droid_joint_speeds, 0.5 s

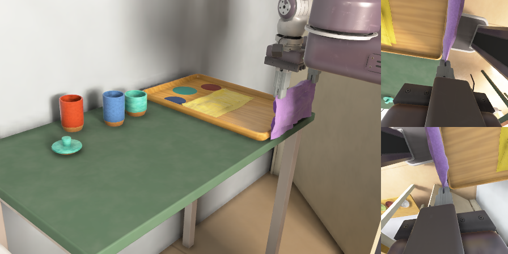R joints 3 20 51 125 0 -15 -92, 239 -199 134, 0 0 -100, 100 -1 0, 2. L joints -44 20 49 110 26 0 -73, 241 11 136, 1 0 -100, -100 1 -1, 2. Torso joints 834. Base. Camera -194 955 480, 56 -72 -41, -77 -63 6

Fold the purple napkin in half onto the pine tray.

[-0.01, 0.46, -0.14, -0.58, 0.06, 0.26, -0.06, 0.98, 0.30, 0.78, -0.64, -0.15, -0.22, 0.01, -0.08, 0.96, 0.000, 0.000, 0.000, 0.000]
